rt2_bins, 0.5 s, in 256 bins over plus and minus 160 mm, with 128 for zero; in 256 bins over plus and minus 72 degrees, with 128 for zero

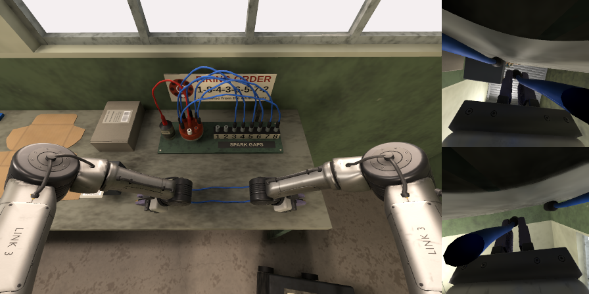R 426 -278 38, -1 -87 -50, 100 -2 2, 14. L 427 277 39, 1 87 -50, -100 0 -2, 14. Base. Head 0 58. Camera 229 0 709, 53 0 -85, 0 -100 0

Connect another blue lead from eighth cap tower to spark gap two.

0 149 137 155 158 93 121 255 141 126 164 97 100 137 255 128 128 128 128 128
